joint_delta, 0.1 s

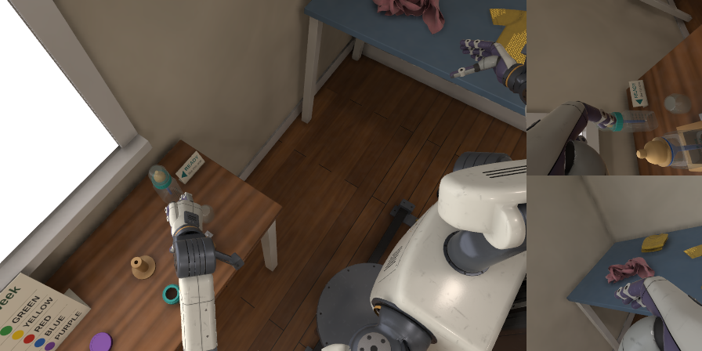R joints -42 29 100 141 -107 76 -100, 250 -549 288, 86 17 -48, 19 -98 1, 96, tips 15 -12 123, 21 106 124, 4 106 125, -13 107 122, -28 104 102. L joints 59 55 -39 116 64 -75 -25, 581 242 224, 51 26 -82, -47 88 -1, 96, tips 15 12 123, 24 -102 126, 6 -106 125, -10 -40 66, -22 -39 59. Torso joints 606. Base. Camera 214 330 1083, 29 -33 -90, -80 -60 -5

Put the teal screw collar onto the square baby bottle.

L522494506490515475514478t500483501i500510500m500513500r500500500l500500499 B500500500
